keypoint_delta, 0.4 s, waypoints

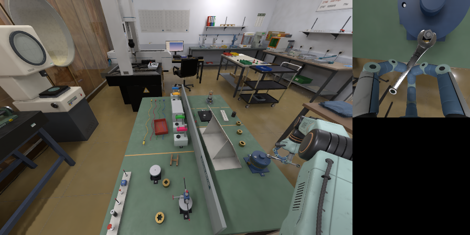R 635 640 403, -10 98 -18, 41 20 89, 7, tips 0 -19 133, 6 5 132, -6 4 133. Base. Camera 725, 0 62 79, 100 0 0

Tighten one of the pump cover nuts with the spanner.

R498499494498502509496499496t500507496i494494494m508494493 B500500500
